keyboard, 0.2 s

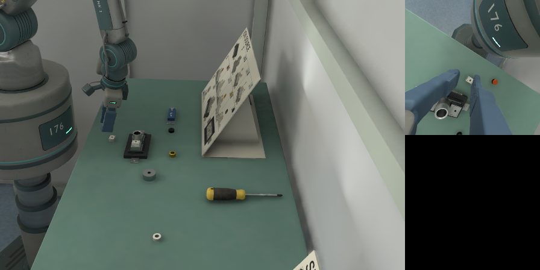R -272 698 1180, -24 95 18, -20 -23 95, 28. Camera 1601, 1 53 85, 100 -3 0

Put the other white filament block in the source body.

> a2 f10 w14 e8 j1
